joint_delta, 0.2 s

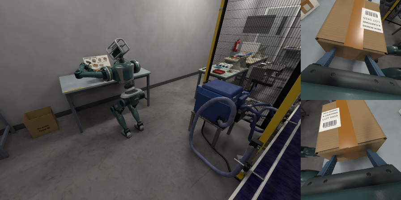R joints 63 39 -39 83 -76 89 -52, 529 -148 894, 1 75 -66, 100 -1 0, 90. L joints 89 49 -83 82 -49 70 -63, 530 150 893, 0 -75 -66, -100 1 0, 90. Torso joints 230. Base. Camera -1336 849 1503, 61 -60 -51, -70 -71 0

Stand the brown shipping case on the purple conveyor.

R497494502507506489502499 L498497503510505483507499 B492504512
